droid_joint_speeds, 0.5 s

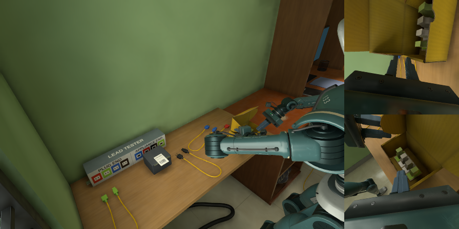R joints 31 56 -57 119 -118 42 168, 412 -113 97, 34 63 -70, 89 -46 2, 0. L joints 72 31 -119 116 -18 -64 17, 464 25 112, 82 -40 -40, -36 18 -92, 20. Torso joints 450. Base. Camera -38 779 814, 71 -46 -54, -59 -80 -9

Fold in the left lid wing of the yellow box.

[0.00, 0.00, 0.00, 0.00, 0.00, 0.00, 0.00, 0.99, 0.00, 0.00, 0.00, -0.01, -0.01, 0.02, 0.00, 0.82, 0.000, 0.000, 0.000, 0.000]
